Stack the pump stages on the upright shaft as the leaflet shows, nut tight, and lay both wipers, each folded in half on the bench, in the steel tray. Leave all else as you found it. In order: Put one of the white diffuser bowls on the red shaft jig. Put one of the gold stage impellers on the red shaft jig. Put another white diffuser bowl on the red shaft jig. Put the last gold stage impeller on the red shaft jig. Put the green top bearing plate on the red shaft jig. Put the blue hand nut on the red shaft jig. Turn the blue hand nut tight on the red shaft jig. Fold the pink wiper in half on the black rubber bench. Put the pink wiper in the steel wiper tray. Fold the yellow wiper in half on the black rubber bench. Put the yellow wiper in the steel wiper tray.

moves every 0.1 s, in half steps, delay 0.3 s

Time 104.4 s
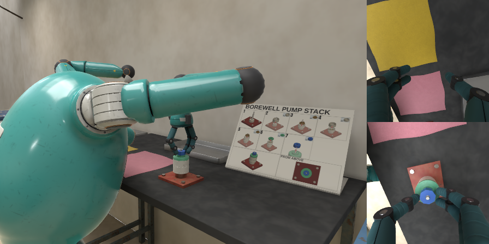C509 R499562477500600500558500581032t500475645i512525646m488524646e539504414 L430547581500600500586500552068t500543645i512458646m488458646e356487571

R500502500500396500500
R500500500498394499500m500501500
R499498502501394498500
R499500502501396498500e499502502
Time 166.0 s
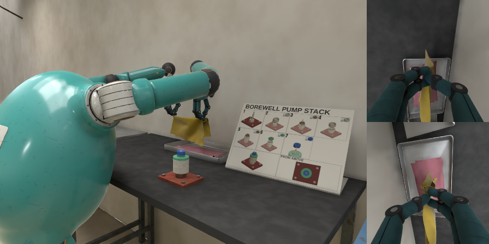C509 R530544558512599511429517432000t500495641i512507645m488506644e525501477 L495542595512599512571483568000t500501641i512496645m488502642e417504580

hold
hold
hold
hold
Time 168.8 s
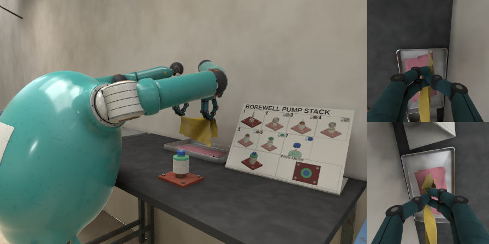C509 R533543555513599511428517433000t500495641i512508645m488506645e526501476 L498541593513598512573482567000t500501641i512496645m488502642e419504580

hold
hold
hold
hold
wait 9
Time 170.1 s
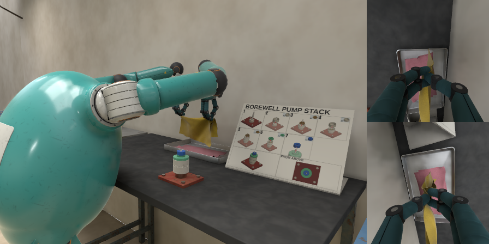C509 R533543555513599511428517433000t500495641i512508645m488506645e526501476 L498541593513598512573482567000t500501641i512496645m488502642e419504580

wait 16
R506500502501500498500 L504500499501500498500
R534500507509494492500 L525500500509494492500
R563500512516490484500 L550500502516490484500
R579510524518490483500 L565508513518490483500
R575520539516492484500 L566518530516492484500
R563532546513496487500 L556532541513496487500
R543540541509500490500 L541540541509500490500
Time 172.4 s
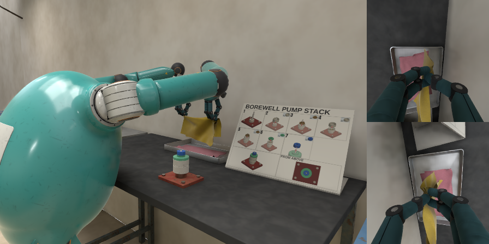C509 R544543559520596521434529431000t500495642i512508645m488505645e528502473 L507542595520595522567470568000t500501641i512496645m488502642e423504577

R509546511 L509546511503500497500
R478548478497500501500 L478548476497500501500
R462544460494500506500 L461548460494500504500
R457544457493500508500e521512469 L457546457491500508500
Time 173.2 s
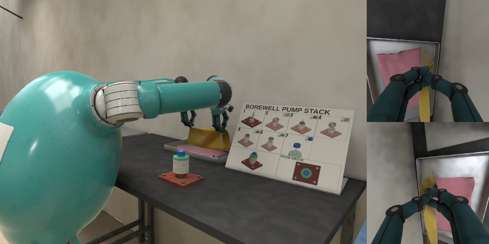C509 R546560558522595523435532431000t500495641i512508645m488505645e531511469 L508559593522595524565468569000t500501641i512496645m488502642e421514580

R472548470487500513500 L472550470487500513500
R475546473488500511500 L473546472488500511500
R476542477491500510500 L476542475488500511500
R480538483491500510500 L481538481491500510500
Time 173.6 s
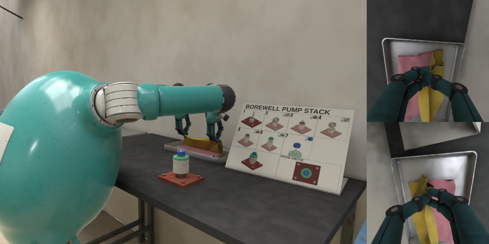C509 R539571550514598515433520429000t500495641i512508645m488505645e533516467 L501569586514598515567479572000t500501641i512496645m488502642e419519581

R486536485491500508500 L487536483491500508500t500478485
R487532487494500506500 L490532486494500506500
R492518491496500505500 L494518494
L498506499t500479486
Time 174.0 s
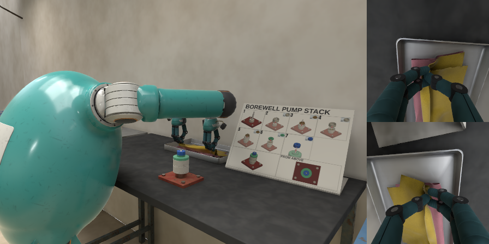C509 R533581545506600507432509427000t500495641i512508645m488505645e532520467 L496579580506600507568491573000t500500640i512495646m488502642e418524581

Lm500514492
L500500500i500524486
hold
Lt500479485
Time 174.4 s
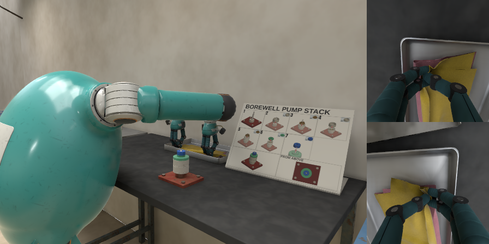C509 R532583544504600505432507427000t500495641i512508645m488505645e533522466 L495582579505600505568493573000t500499640i512495646m488502642e418525581

Lm500515492
hold
hold
Lt500478484
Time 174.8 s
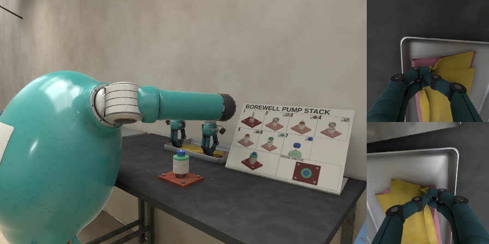C509 R532583544504600505432507427000t500495641i512508645m488505645e533522466 L495582579505600505568493573000t500500641i512496645m488502642e418525581

Lm500515491
hold
hold
Lt500479485
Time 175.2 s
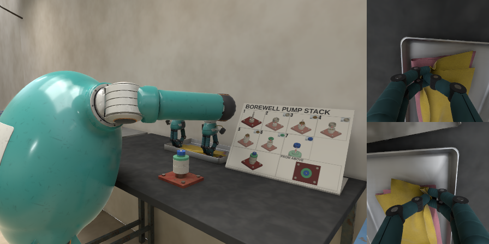C509 R532583544504600505432507427000t500495641i512508645m488505645e533522466 L495582579505600505568493573000t500499641i512496645m488503642e418525581

hold
hold
hold
Li500524486
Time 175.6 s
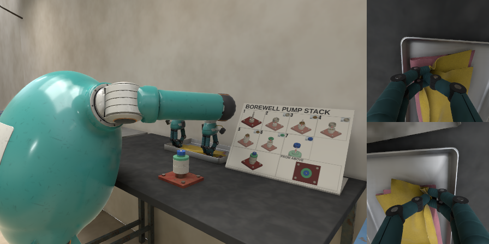C509 R532583544504600505432507427000t500495641i512508645m488505645e533522466 L495582579505600505568493573000t500499640i512496646m488503642e418525581

hold
hold
hold
hold
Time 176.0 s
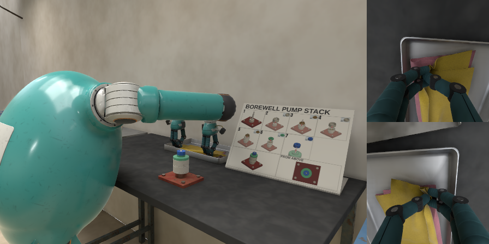C509 R532583544504600505432507427000t500495641i512508645m488505645e533522466 L495582579505600505568493573000t500499640i512496646m488503642e418525581

hold
hold
hold
hold
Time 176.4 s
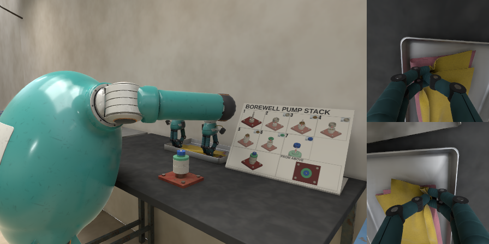C509 R532583544504600505432507427000t500495641i512508645m488505645e533521466 L495582579505600505568493573000t500499640i512496646m488503642e418525581

hold
hold
hold
hold
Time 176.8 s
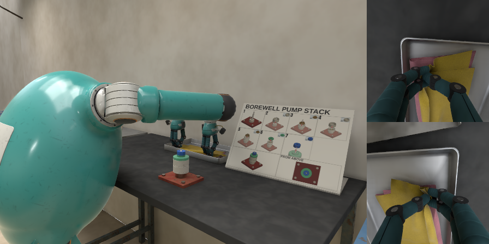C509 R532583544504600505432507427000t500495641i512508645m488505645e533521466 L495581579505600505568493573000t500499640i512495646m488503642e418525581

Li500525485
hold
hold
hold
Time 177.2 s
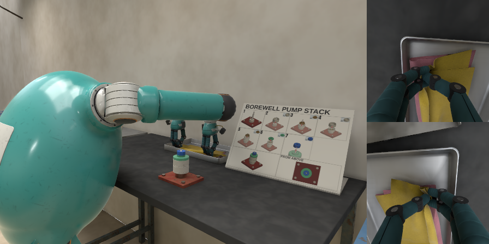C509 R532583544504600505432507427000t500495641i512508645m488505645e533521466 L495582579505600505568493573000t500498640i512495646m488503642e418525581

hold
hold
hold
hold
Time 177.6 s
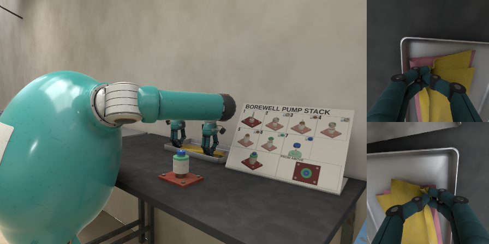C509 R532583544504600505432507427000t500495641i512508645m488505645e533521466 L495581579505600505568493573000t500498640i512495647m488503642e418525581

hold
hold
hold
hold
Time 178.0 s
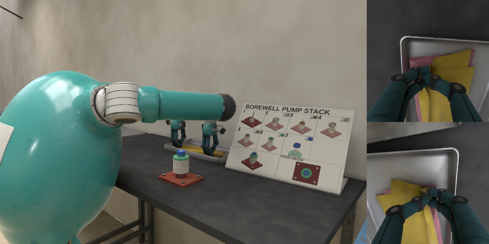C509 R533583544504600505432507427000t500495641i512508645m488505645e533522466 L495582579505600505568493573000t500498640i512495646m488503642e418525581

hold
L500498500
R500498500t500517490i500483492m500485492 L499498502t500486491i500518489m500508495
R500490500t500501499i500498498m500500499 L500490500t500504500i500501496m500492501
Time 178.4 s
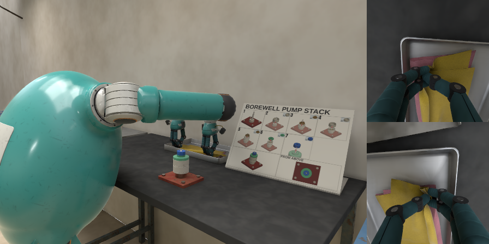C509 R532583544504600505432507427000t500495641i512508645m488505645e533521466 L495581579505600505568493573000t500498640i512495646m488503642e418525581

R500480500t500486503i500511501m500513501 L500484500t500521505i500487500m500478505
R502460501501502498500t500482504i500514501m500516502 L500474500t500525506i500484501m500477505
R504446501501510498500t500482504i500514502m500515502e500466500 L500466500t500527506i500483501
R511454506503530499500t500492502i500507501m500507501 L499452497t500513503i500491501
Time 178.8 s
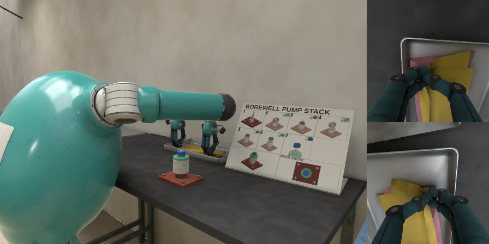C509 R532582544504600505432507427000t500494642i512509645m488507645e533521466 L495580579505600505568493573000t500499639i512494646m488500642e418524581

R518478508505552497500i500502500 L497442497t500503500i500497500
R522496511508562496500 L488442492497500501500t500498500i500501500m500499500
R522502511508564494500 L477442486
R522504511510564495500 L466448481497500501500
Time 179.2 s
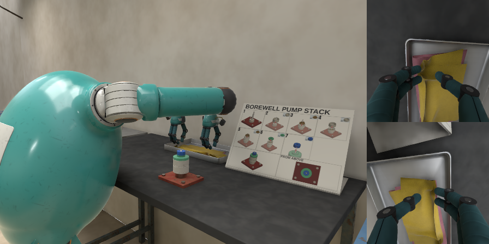C509 R535572545507600506418509444027t500477646i512522647m488521646e532516467 L495570579505600506568493573030t500525646i512478647m488479647e418519582

R522504511510562495500 L460458474497500503500
R522504509511562497500e498500506 L456462473496500505500
R522506509514564496500e498498506 L454462472
R522506509514564496500 L454464472497500503500e468470515
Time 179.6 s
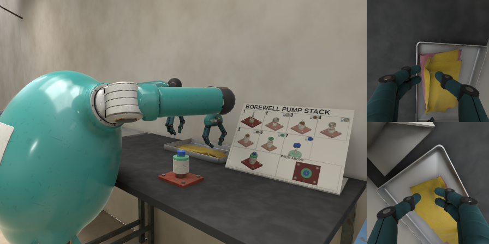C509 R539573547514599507403515482027t500477646i512521646m488521646e532516468 L489560575504600504568494573027t500523646i512479647m488479647e413514584

R522504511516562497500 L452464472497500503500e468464513
R522506511516560497500 L456468473496500505500e473472510
R522504509516560497500 L461470477e477472507
R516504507513548498500 L471478484497500503500e480472504
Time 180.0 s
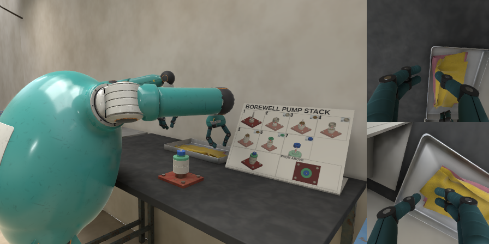C509 R545574550521597509408516535027t500477646i512521646m488521646e531517470 L478551568502600502568497573027t500523646i512479647m488479647e407508588

R513500506511534499500 L480482489e485476501
R507502504506518500500 L490494492497500501500e491488501
hold
R500500500 L500500500
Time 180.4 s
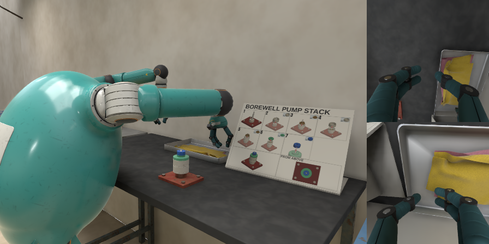C509 R549574551526596510427513567027t500477646i512521646m488521646e530518471 L471546564500600501569499573027t500523646i512479647m488479647e402502589

R500498500500500500500
hold
hold
R508510502t500506499i500496500m500495500
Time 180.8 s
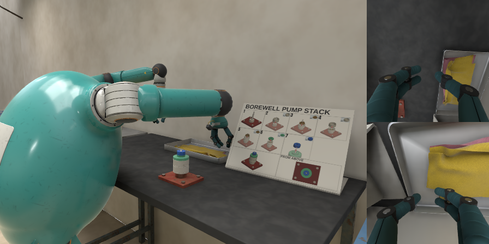C509 R549575552526596511429512569027t500477646i512521646m488521646e530518471 L471545564500600500569500573027t500523646i512479647m488479647e402502589

R515520505
R519526506t500506500i500496500m500495500
R517524506t500504500i500496500m500495500
R511524504t500504500i500496500m500495500
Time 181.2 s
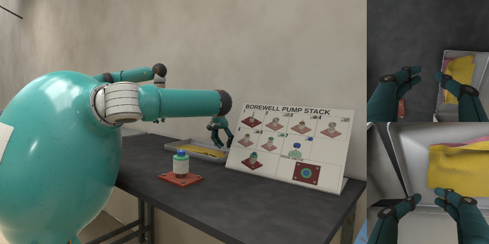C509 R551577552526596510429512569019t500482645i512518646m488518647e530519472 L471546564500600500569500573027t500523646i512479647m488479647e402502589

R506524502t500505500i500496500m500495500
R502520501i500496500m500495500
R502518501t500504500i500496500m500495500
R500514500t500505500i500496500m500495500
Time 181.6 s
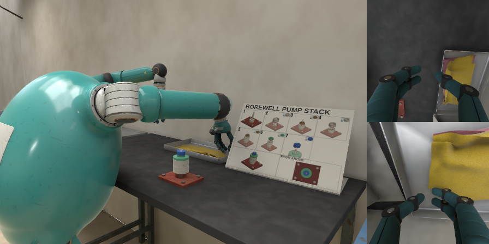C509 R553582553526596510429512569009t500487645i512514646m488512647e529522473 L471545564500600500569500573027t500523646i512479647m488479647e402502589

R498512499t500505500i500496500m500495500
Rt500505500i500496500m500495500
Rt500505500i500497501m500495500
Rt500505500i500497501m500495500
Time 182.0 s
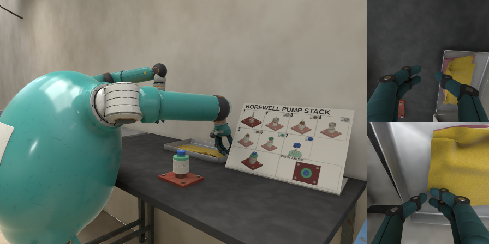C509 R553584553526596511429512569000t500493645i512508646m488507647e529523473 L471545564500600500569500573027t500523646i512479647m488479647e402502589

Rt500505500i500497501m500495500
Ri500497501
Ri500496501
Ri500496500
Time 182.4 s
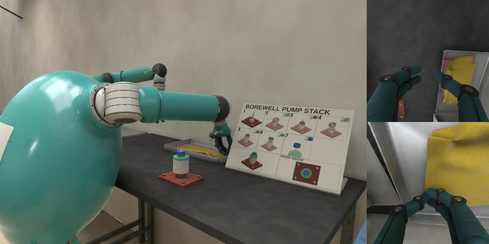C509 R553584553526596511429512569000t500495647i512504646m488504648e529523473 L471546564500600500569500573027t500523646i512479647m488479647e402502589

R503504499t500510495i500496498m500492496
R506504502t500520488i500488493m500483491
R510504508t500530480i500480488m500475485
R512502514t500533475i500476485m500472482
R515502518t500532477i500477486
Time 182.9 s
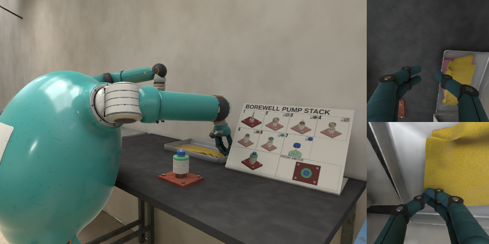C509 R553585554526596511429512569000t500497646i512503646m488502647e529524474 L471546564500600500569500573027t500523646i512479647m488479647e402502589

R517500520t500527479m500478485
R517498520t500520485i500484491m500484490
R515498520i500486491m500486491
R512500521t500517486
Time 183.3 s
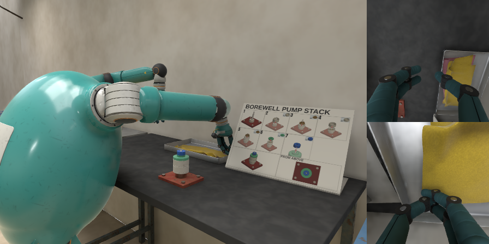C509 R556585557526596510429512569000t500510639i512494641m488490641e526524478 L471545564500600500569500573027t500523646i512479647m488479647e402502589

R510502522t500483507i500509505m500513505
R508500521t500483507
R505500518
R503500511t500486506i500508503m500510504
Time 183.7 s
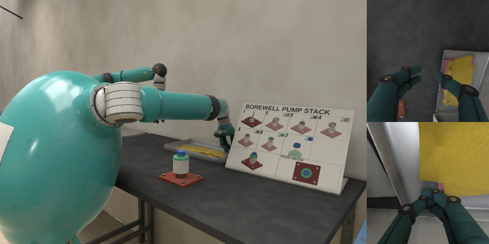C509 R559585562526596511429512569000t500509639i512496644m488493643e521524485 L471545564500600500569500573027t500523646i512479647m488479647e402502589

hold
Rt500486506
hold
Rt500486506i500509504
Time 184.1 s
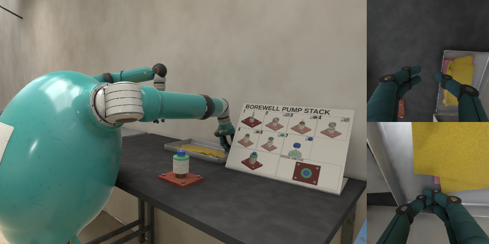C509 R560585564526596511429512569000t500508639i512497644m488494643e517524489 L471545564500600500569500573027t500523646i512479647m488479647e402502589

Rt500486506m500511505
hold
Rt500486506
Rt500486506i500510504
Rm500512505
Rt500485506
Ri500511505
hold
Rt500485506m500513506
Rt500485505
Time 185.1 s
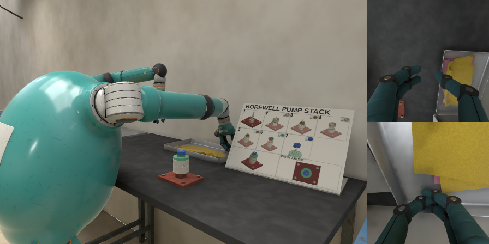C509 R560585564526596511429512569000t500506638i512496644m488493642e517524489 L471545564500600500569500573027t500523646i512479647m488479647e402502589

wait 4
Rt500486505
hold
hold
Rt500486505
hold
Rt500487505
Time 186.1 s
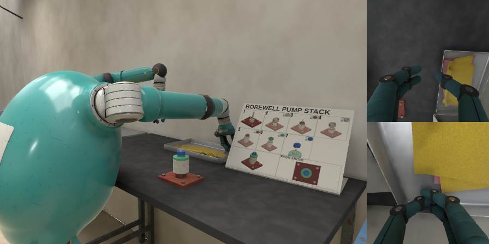C509 R560585564526596511429512569000t500503636i512492642m488490642e517524489 L471545564500600500569500573027t500523646i512479647m488479647e402502589

Rt500487504
Ri500514506m500515507
hold
Rt500488504i500514507m500514507
Ri500514507
Rt500488504m500515507
R499498497t500489503i500514506m500514506
R492490491
R485480480501500503500t500475508i500516507m500516507
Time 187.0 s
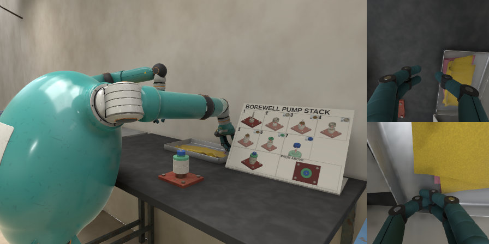C509 R560585564526596511429512569000t500502636i512492642m488490642e517524489 L471545564500600500569500573027t500523646i512479647m488479647e402502589

R481484468506498506500t500435508i500514506m500515506
R481494460511498510500t500429506
R485506463511498512500
R490514473507498511500t500478497i500502500m500503500e526506454
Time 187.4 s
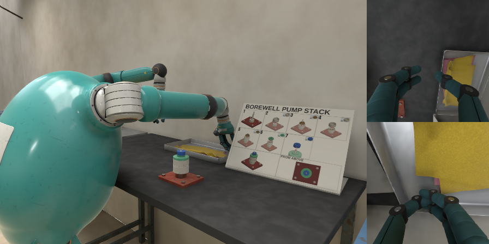C509 R557582560525596513428509569000t500494638i512491642m488490642e524523481 L471545564500600500569500573027t500523646i512479647m488479647e402502589

R501526479502500507500t500508501i500488493m500489494
R503522490t500530500i500478486m500479487
R503512497t500532499i500475485m500476486
R500504500t500525497i500484491m500484491
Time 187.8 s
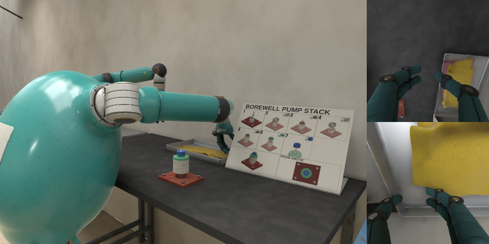C509 R554583555519596519427501568047t500439644i512503647m488502646e530524471 L471546564500600500568500573027t500523646i512479647m488479647e402502589

Rt500517496i500493498m500493497
R499502502502500501500t500518493i500499502m500499501
Ri500504502m500503502
Rt500512495m500504501
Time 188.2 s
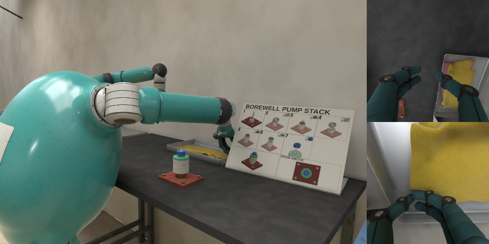C509 R554586554518597518427501568000t500472644i512479634m488479634e530525470 L471545564500600500569500573027t500523646i512479647m488479647e402502589

Rt500504498i500507503m500507503
R500500500t500468502i500523512m500523512
R500502500
R500504500t500472502i500517509
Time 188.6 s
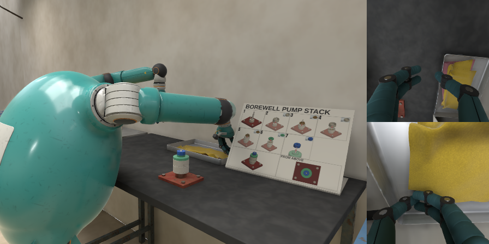C509 R554586554518597519427500568000t500477642i512483635m488483635e531525470 L471545564500600500569500573027t500523646i512479647m488479647e402502589

Rt500485500i500504504m500503503
Rm500498501
Rt500499500i500503503m500497500
Rt500506501
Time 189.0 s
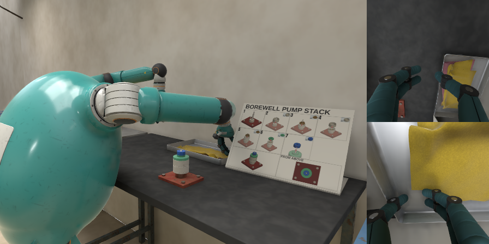C509 R554585555518596519427500568037t500446645i512497643m488503647e530525470 L471545564500600500569500573027t500523646i512479647m488479647e402502589

Rt500511501 L502500501
Rt500510501
Rt500508500
Rt500505500
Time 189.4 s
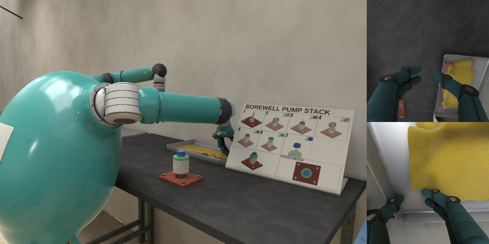C509 R554585555518597519427500568033t500448646i512496644m488501647e530525470 L471546564500600500569500573027t500523646i512479647m488479647e402502589

Rt500504500
Rt500505500
Rt500505500
Rt500505500
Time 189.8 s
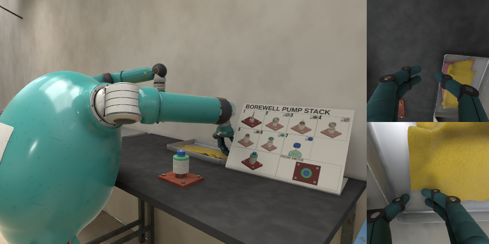C509 R554585555518597519427500568025t500456646i512496644m488500647e530525470 L471546564500600500569500573027t500523646i512479647m488479647e402502589

Rt500505500
Rt500505500
Rt500505500
Rt500505500
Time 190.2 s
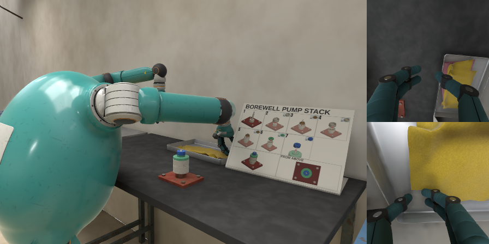C509 R554585555518597519427500568019t500462646i512496644m488500647e530525470 L471546564500600500569500573027t500523646i512479647m488479647e402502589

R503506499t500509500i500519503m500514500
R500494500t500513500
R497480501498500499500t500513500
R499468497497502497500t500507500i500503502m500499500
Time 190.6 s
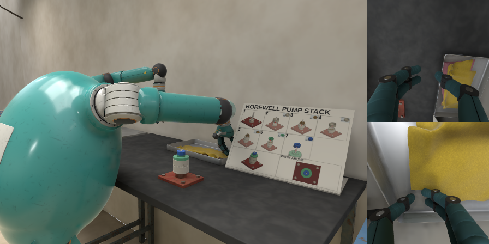C509 R554585555518597519427500568014t500468646i512497644m488502647e530525470 L471546564500600500569500573027t500523646i512479647m488479647e402502589

R502468492494502494500t500509496i500486496m500485496
R507476484489502488500t500505500i500502500m500502500
R511486478486502485500
R513488479486502485500
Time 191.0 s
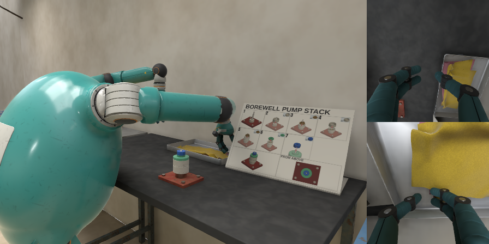C509 R554580554519597517428502569014t500480646i512511647m488511647e531522470 L471545564500600500569500573027t500523646i512479647m488479647e402502589

R511490480487502487500
hold
hold
hold
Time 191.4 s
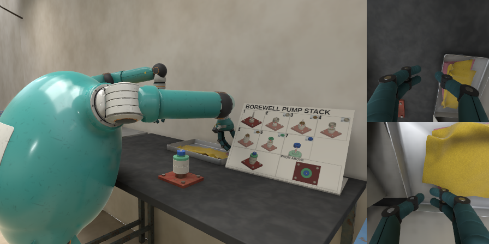C509 R557577549530595507430517569012t500484646i512514647m488514647e531519471 L471545564500600500569500573027t500523646i512479647m488479647e402502589

hold
R500500500
R501504498
R499516496
R498528493
R498530493
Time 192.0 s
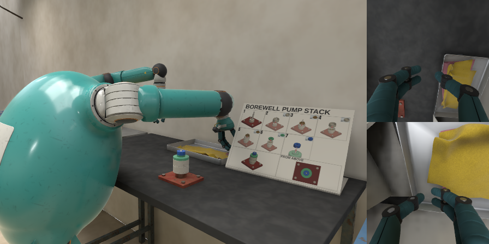C509 R557577549531595506430519569013t500485646i512515647m488514647e531519471 L471545564500600500569500573027t500523646i512479647m488479647e402502589

R497526495
R499520497
R500514500
R500508500
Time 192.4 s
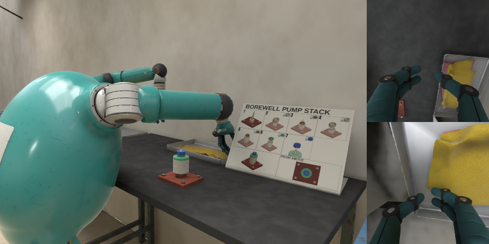C509 R557582547531595506430519569013t500485646i512515647m488514647e531522470 L471546564500600500569500573027t500523646i512479647m488479647e402502589

hold
hold
R502502501
R506502506
R508504513i500502501
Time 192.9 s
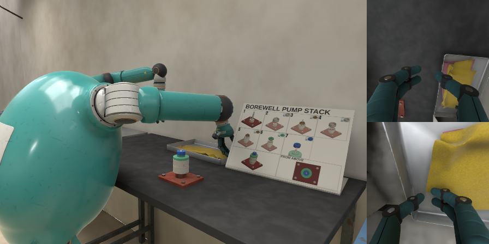C509 R557584547531595506430518569012t500485646i512514646m488514647e531523470 L471545564500600500569500573027t500523646i512479647m488479647e402502589

R511504518
R513502519i500503501
R513502519i500504501
R513502519
